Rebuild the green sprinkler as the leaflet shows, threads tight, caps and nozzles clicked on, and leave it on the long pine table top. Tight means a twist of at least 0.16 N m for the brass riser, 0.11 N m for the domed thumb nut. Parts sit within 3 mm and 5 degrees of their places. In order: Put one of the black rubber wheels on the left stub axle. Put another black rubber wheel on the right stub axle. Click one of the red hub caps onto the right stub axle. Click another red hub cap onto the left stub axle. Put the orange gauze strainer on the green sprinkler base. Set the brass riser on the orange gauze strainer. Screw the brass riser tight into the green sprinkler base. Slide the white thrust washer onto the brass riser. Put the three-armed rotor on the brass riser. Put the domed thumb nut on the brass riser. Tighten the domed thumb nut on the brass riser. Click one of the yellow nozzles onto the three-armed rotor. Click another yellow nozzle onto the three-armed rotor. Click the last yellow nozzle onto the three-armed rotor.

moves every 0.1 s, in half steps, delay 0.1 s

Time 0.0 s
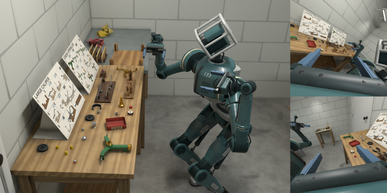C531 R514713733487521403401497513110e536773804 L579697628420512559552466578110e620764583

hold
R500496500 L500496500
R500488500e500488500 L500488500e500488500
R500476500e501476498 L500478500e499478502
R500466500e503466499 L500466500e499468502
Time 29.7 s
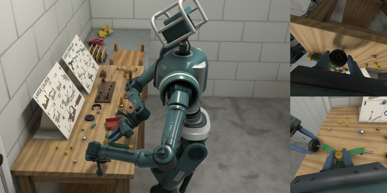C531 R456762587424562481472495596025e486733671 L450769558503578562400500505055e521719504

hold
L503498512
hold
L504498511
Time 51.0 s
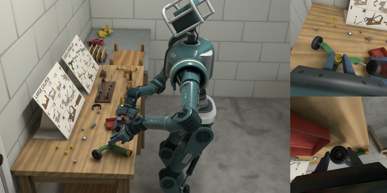C531 R467770618467570437588500453055e522753715 L458763586425564519523499597025e545692530

hold
hold
hold
R502502496
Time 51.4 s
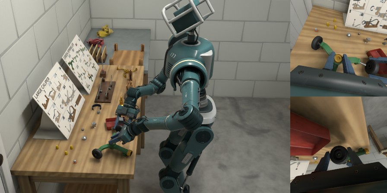C531 R467770619467570437588500453055e522753715 L458762585424562520523497597025e546689530

R501502492
R500502489
R496500489
R494498489
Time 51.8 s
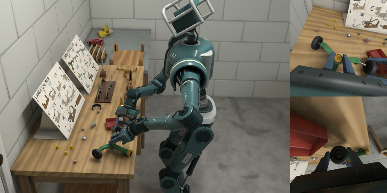C531 R467771617467570437588500453055e522753713 L458762585424561520523497597025e546689530

R495498491
R495498491
R496498489
R497498492
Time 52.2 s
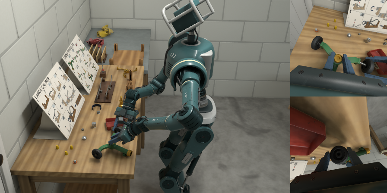C531 R465771615467571438588500453055e521752711 L458762585424561520523497597025e546689530

hold
R502498496
L503494508
hold
R505498502
R509498509
R508498506
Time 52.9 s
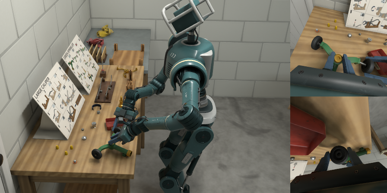C531 R465771614466571438588500453055e521752711 L458762585424561520523498597025e546689530

R505498502
R502498496
R500498491
R497498488
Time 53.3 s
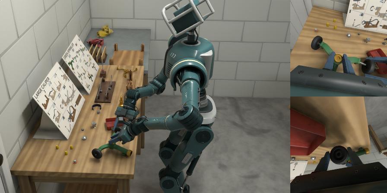C531 R466771615466570438588500453055e522752712 L458762585424561520523497597025e546689530

R496498485
hold
hold
hold
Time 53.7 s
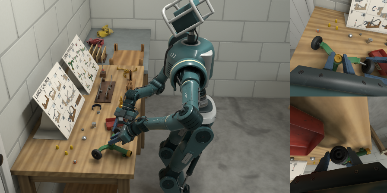C531 R465771614466571438588500452055e521751710 L458762584423562518522499598025e546689530

R505496502
R510496511
R507496510
R500496504
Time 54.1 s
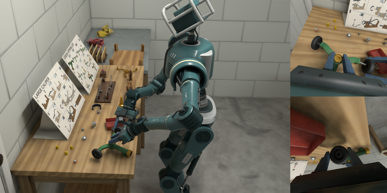C531 R466771615466570437588500453055e522752711 L458762585424561520524497597025e546689530

R496498500
R496500494
R496498489
R497496488
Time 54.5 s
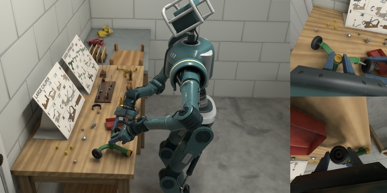C531 R465771615466571438588500453055e521752711 L458762585424561519523498597025e546689530

R498496490
hold
hold
R505496502
R509496510
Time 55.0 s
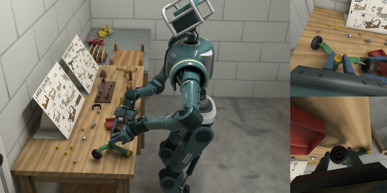C531 R465771614466571438588500453055e521751710 L458762584423561519522498598025e546689530

R509500509
hold
R500500496
R497500492
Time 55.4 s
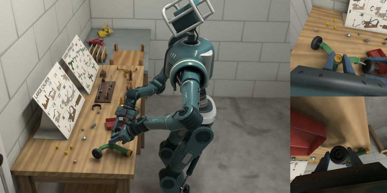C531 R466771615467570437588500453055e522752712 L458762585424561520523497597025e546689530

R496498489
R495498487
hold
hold
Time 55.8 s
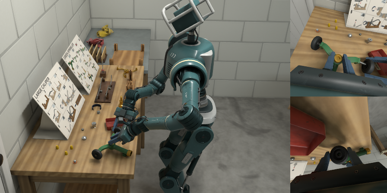C531 R465771614466571438588500453055e521752710 L458762584423562518522498598025e546689530

hold
R505496502
R510496511
R507498510
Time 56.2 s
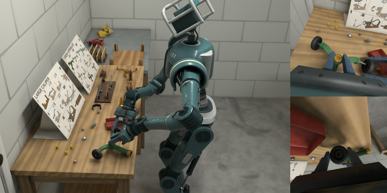C531 R466771615466571438588500453055e521752711 L458762585424561520523498597025e546689530

R500502504
R496500498
R496498494
R496498489
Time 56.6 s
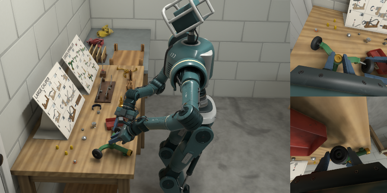C531 R465771615467570437588500453055e521752712 L458762585424561520523497597025e546689530

R495498487
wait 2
R501496492
hold
R502496495
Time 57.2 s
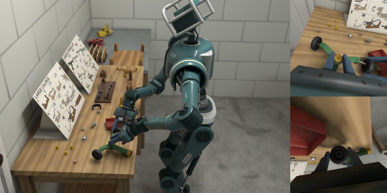C531 R465771614466571438588500452055e521751710 L458762584423561518522498598025e546689530

R505496502
R507496510
R503494512500496500500
R498494510500492500500
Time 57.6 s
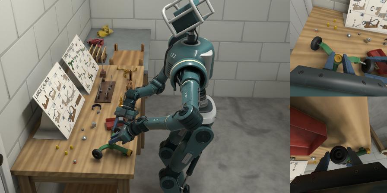C531 R465771615467570437588500453055e521752712 L458762585424561520523497597025e546689530

R496496505
hold
hold
hold
R503500503
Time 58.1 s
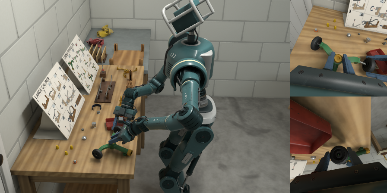C531 R465770616469570436590500456055e520751713 L458762585424561520523497597025e546689530

R504502502
R502502496
R497500492
R496500489
